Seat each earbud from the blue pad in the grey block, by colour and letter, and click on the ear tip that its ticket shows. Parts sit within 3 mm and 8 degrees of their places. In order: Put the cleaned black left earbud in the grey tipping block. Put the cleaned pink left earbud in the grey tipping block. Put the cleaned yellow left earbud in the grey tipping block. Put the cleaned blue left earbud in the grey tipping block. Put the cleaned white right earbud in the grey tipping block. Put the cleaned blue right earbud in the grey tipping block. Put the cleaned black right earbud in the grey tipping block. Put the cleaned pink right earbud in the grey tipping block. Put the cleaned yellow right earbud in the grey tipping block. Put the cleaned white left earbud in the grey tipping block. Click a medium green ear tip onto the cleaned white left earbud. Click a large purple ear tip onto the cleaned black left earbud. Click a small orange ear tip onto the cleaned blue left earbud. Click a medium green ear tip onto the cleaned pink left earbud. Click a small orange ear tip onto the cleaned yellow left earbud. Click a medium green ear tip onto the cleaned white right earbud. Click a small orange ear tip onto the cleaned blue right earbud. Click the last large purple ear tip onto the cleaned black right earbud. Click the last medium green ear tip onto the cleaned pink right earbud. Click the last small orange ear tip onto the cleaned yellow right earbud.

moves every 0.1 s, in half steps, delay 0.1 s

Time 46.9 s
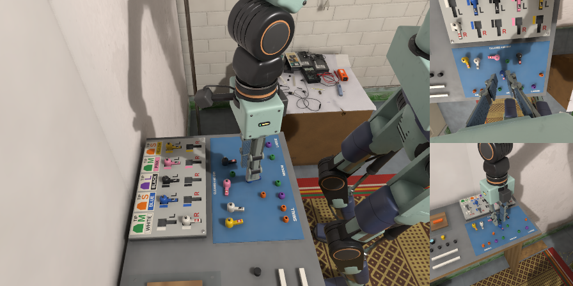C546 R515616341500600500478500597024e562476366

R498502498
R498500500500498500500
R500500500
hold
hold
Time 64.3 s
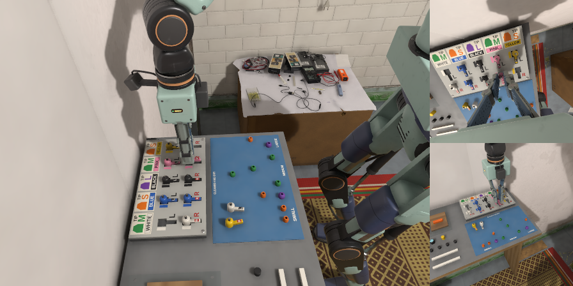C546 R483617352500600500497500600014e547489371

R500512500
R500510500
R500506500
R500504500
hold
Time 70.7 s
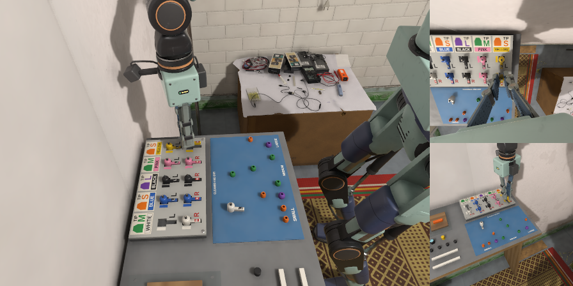C546 R481617364499600500471500596014e546488380

R500508500
R500512500
R500510498
R500510498
R500508500
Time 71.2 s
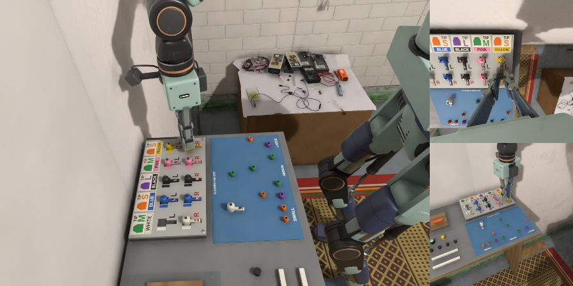C546 R481619364499600500471500596014e545490379

hold
R500502502
R500502500
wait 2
R500502500500500500510
hold
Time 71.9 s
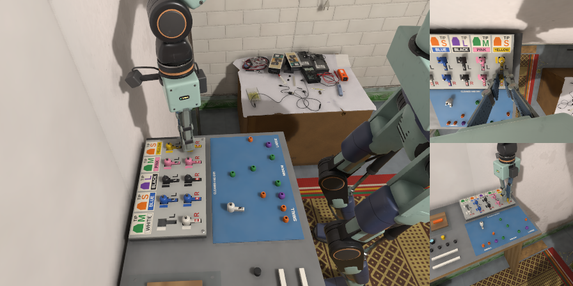C546 R481620364499600500471500596014e544490379

hold
hold
R502488498
R501470496500502500500
R513464478500508500500
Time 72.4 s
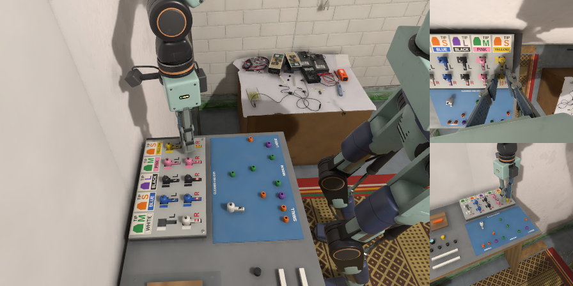C546 R481619364500600500471500596024e545490379

R529474449500514500500
R547486420500522500500
R560490400500528500500
R566494389500532500500
R566498387502532498500
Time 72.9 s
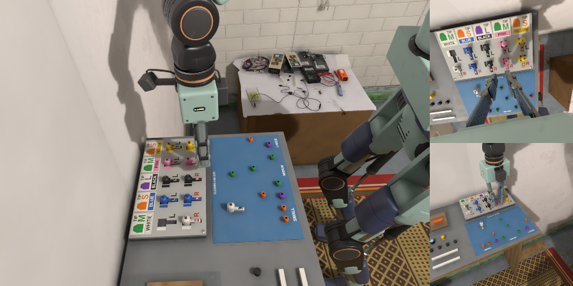C546 R493613345499600500489500599024e552483370

R558506398500528498500
R545516424500520500500
R528520457500512500500
R511516482
R500510498498502500500
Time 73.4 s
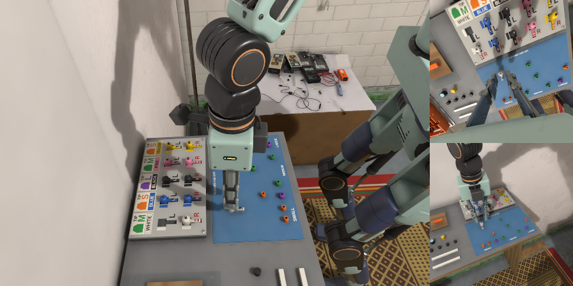C546 R506616324500600501509499600024e559482355

hold
hold
R500500500
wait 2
R500518500
R500532498
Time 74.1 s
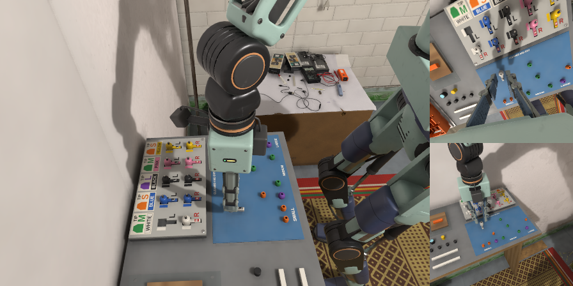C546 R505617324500600500510500600024e558483355

R500526498
R500510498
R500504500
hold
hold
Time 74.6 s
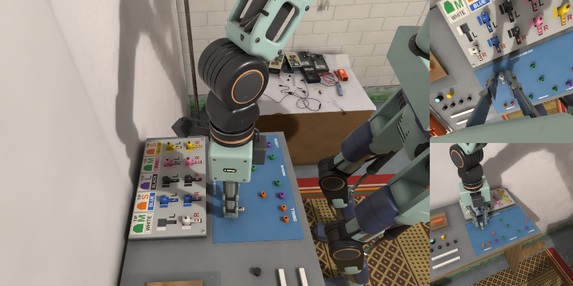C546 R505622324500600500510500600024e556486353

R500498500500500500486
hold
hold
hold
hold
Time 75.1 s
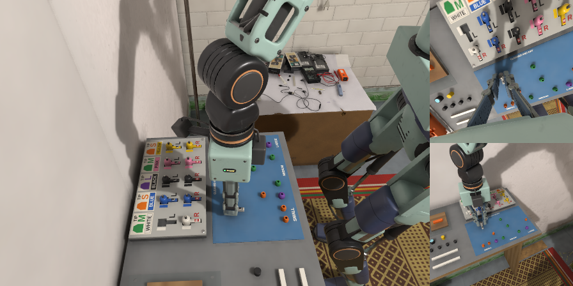C546 R505622324500600500510500600014e556486353

hold
R500500500500500500496
R500500500500500500505
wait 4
R481474497500498500500
R460450492500496500500
R441454485500494500500
R426474481500492500500
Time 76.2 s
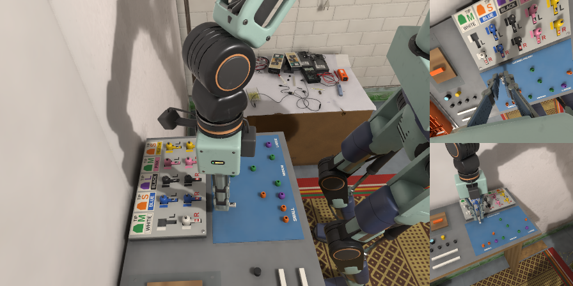C546 R499615323500600500507500600014e556485354

R420488480500492500500
R420490480500492500500
R424496481500492500500
R431502482500492502500
R450514487498494502500
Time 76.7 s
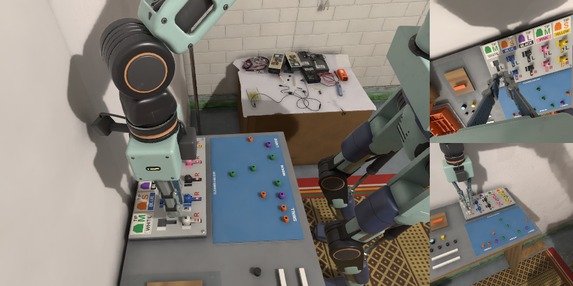C546 R479612317501600501500499600014e547497353

R471524492498496502500
R488522498
R496514499
hold
R500504500
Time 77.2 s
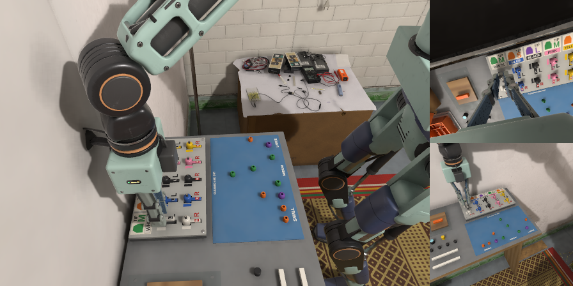C546 R473617316500600500497500600014e542506352

hold
hold
hold
R500504500
R500508500
R500510500
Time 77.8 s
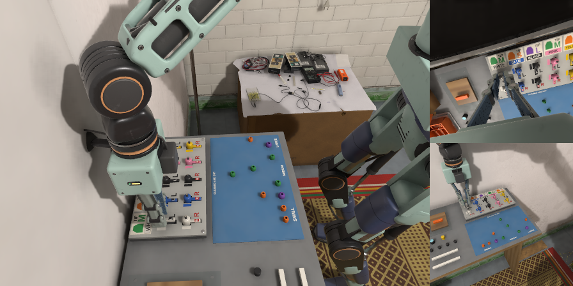C546 R473618316500600500497500600014e542506352

R500510500
R500510500
R500508500
R500508500
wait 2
R502502502
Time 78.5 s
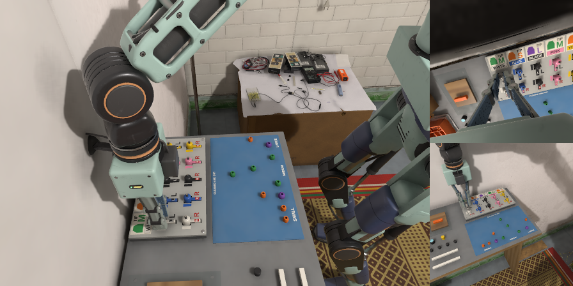C546 R473619316500600500498500600014e542507352

R502498502
R500496500
R500500500
R500506500
R500508500
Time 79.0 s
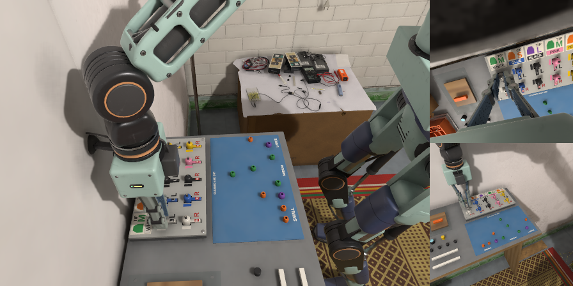C546 R473619316500600500498500600014e542507352

hold
hold
hold
R500502500500500500510
hold
hold
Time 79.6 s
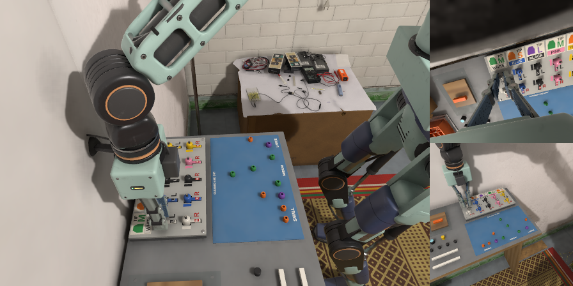C546 R473620316500600500498500600015e542507352

hold
R502488502
R503466504
R518460515500500500496
R542472536
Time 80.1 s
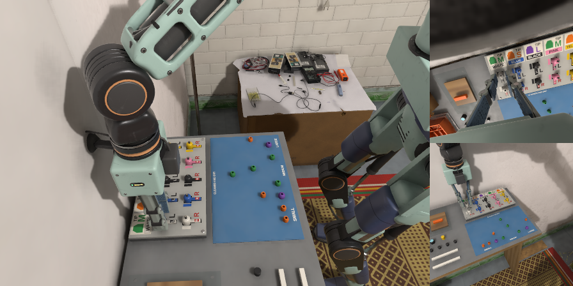C546 R473617316500600500497500600024e543505352

R567486559
R584494576
R596500585
R598504584
R586516572
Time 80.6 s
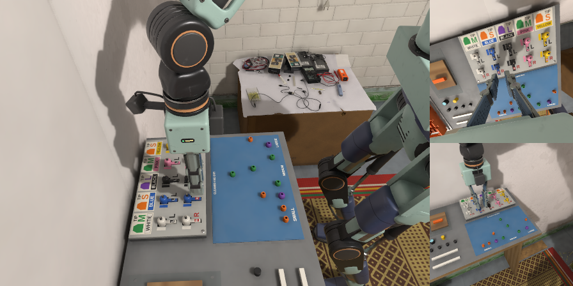C546 R492613333499600500497500600020e553485361

R563532555
R540536535
R516524514
R504512501
R500506498
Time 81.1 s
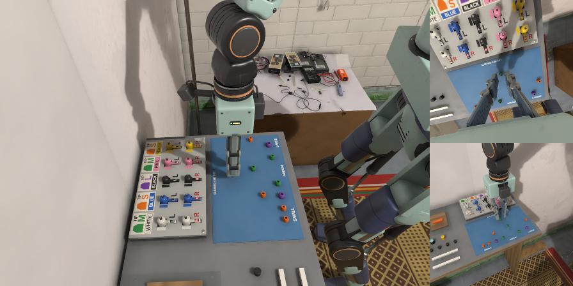C546 R506619346499600500497500600020e557480366

hold
hold
hold
R500512500
R502522500
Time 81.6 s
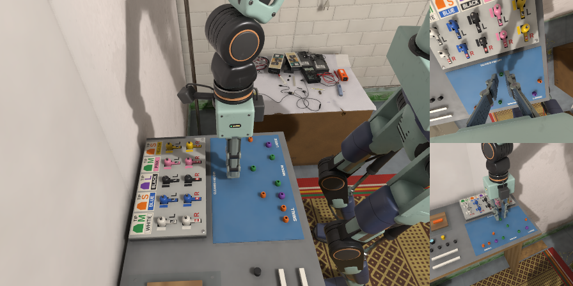C546 R506620346500600500497500600020e556480366

R502522498
R502514500
R500506500
hold
hold
hold
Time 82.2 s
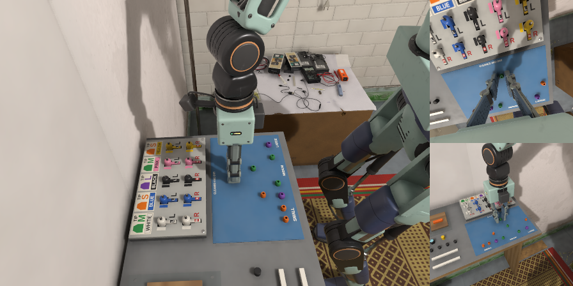C546 R507624345500600500497500600020e554482365

R500500500500500500489
hold
hold
hold
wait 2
R482476485
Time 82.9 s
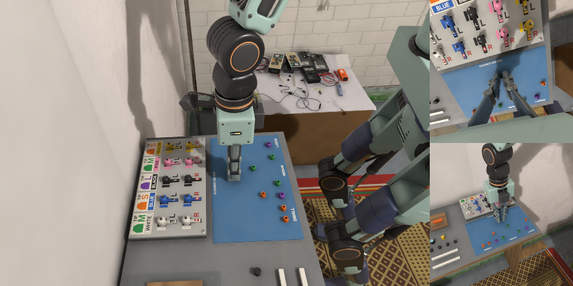C546 R507624345500600500497500600009e554482365

R461454467
R442456450
R430472440e477532481
R421482433
R421486433
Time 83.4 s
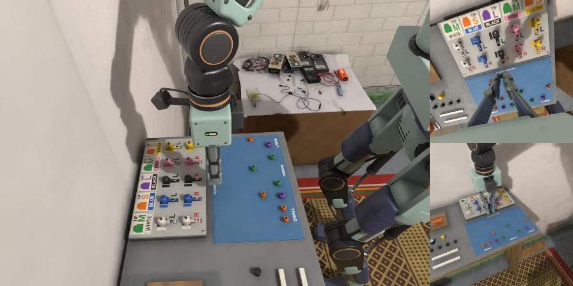C546 R495616335500600500497500600009e553485362

R423490433
R425492434
R440496448
R458500466
R479506483
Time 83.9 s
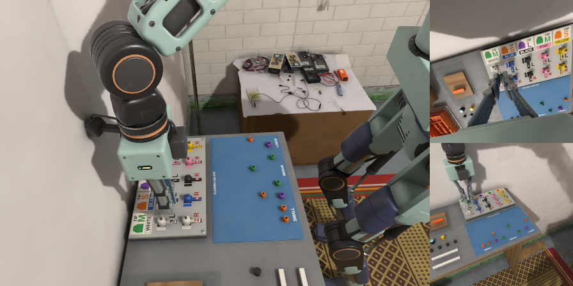C546 R476613318501600501497499600010e544501354

R491508493
R498506500
R500504502
hold
hold
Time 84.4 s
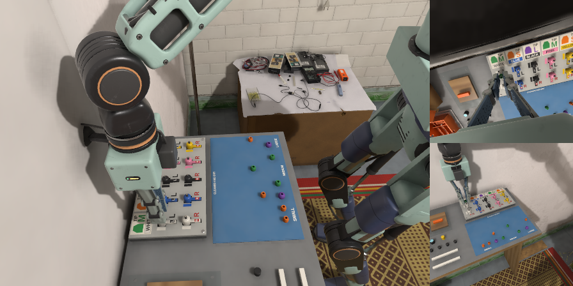C546 R473615316500600500497500600011e543505353

R500500500500498500500
hold
hold
R500506500500500500496
R502510500
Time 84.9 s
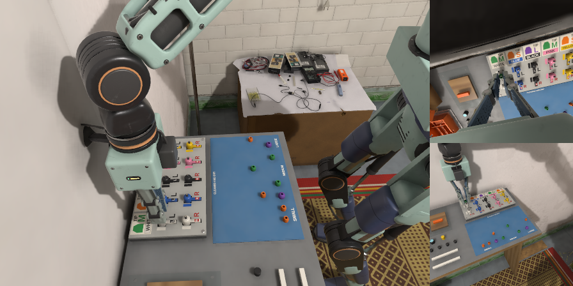C546 R473615316500600500497500600011e543505353

R502510500
R500508500
R500510500
R500512500
R500516500
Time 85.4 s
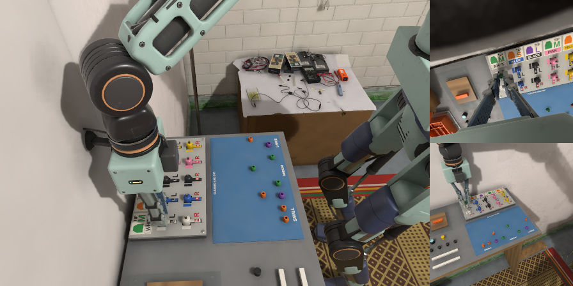C546 R473617316500600500497500600011e542506353

R500520500
hold
hold
R500508500
R500502500500500500510
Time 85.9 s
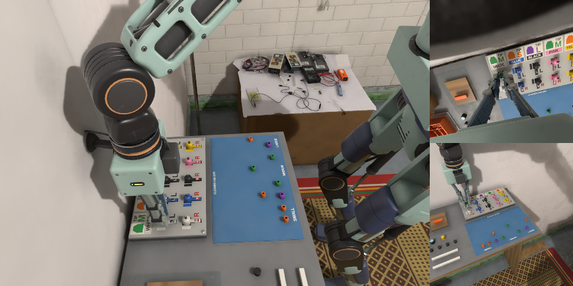C546 R473618316500600500497500600011e542507352

R500500500500500500509
hold
hold
R502496500
R508482501500496500500
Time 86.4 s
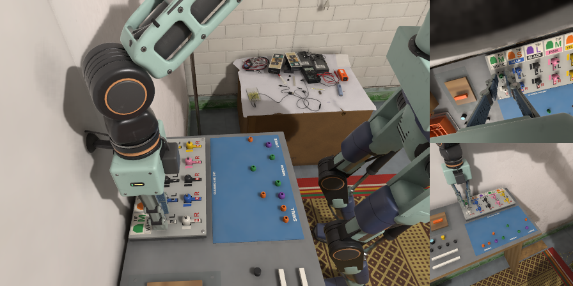C546 R473618316500600500497500600020e542506352

R523470505500490500500
R553472514500478500500
R582484522500466500500
R605492527502458498500
R613496527502454498500
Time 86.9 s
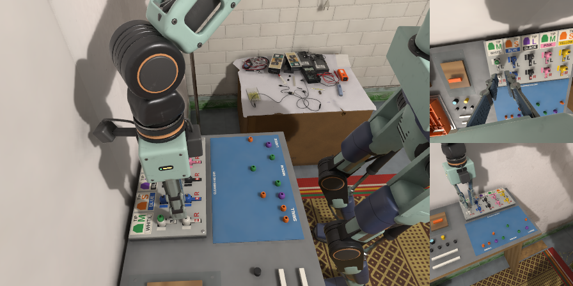C546 R484613319499600500480500598020e548493356

R618502529500452498500
R620504531500452498500
R620508531502452498500
R616514529502452498500
R592526523502462498500
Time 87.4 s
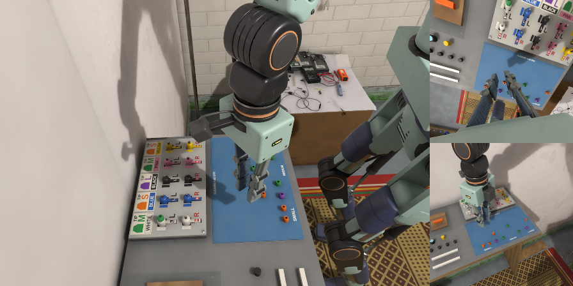C546 R516613327499600500439500579020e562476363

R561534515502476498500
R531530507501488496500
R509518503
R498508502500500500500
R498504500500500500500
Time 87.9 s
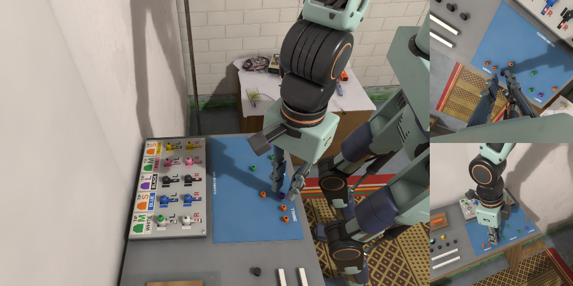C546 R531620331500600500424500565020e564475363

hold
hold
R498504502
R499508504
R499514504
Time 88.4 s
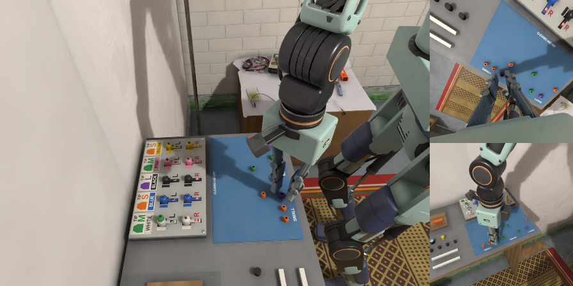C546 R531620331500600500424500564020e564475363

R500518502
R500516500
R500508500
R500502500
hold
